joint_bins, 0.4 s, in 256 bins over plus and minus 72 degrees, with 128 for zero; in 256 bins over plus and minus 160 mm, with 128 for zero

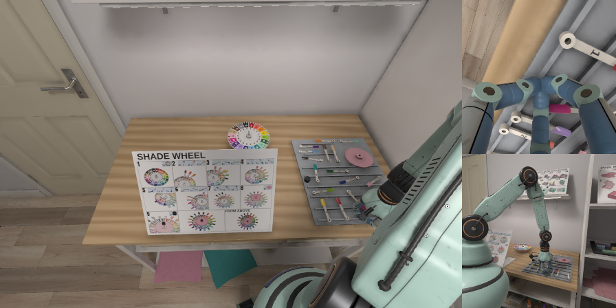R joints 62 38 127 18 14 -62, 171 -342 27, 0 0 -100, 95 -30 0, 0, tips 0 -5 144, 5 5 146, -5 5 146. Torso joints 314. Base. Camera 42 185 741, 59 -20 -78, -33 -95 0

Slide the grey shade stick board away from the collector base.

128 128 128 128 128 128 37 128 113 134 148 139 139 109 139 139 128 128 128 128
